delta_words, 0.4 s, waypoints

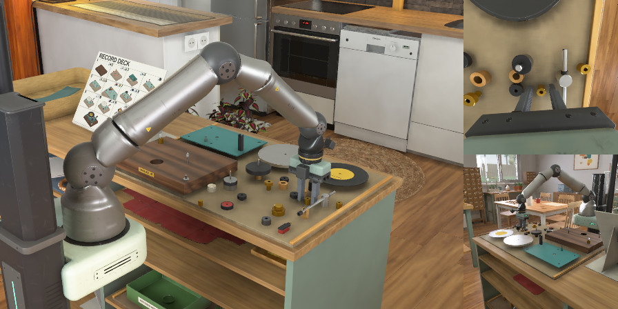R 224 758 1504, 0 100 0, 76 0 -65, 34. Base. Camera 784, 0 38 92, 100 -1 0

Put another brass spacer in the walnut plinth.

R down 4 tipaway 0 B500501500
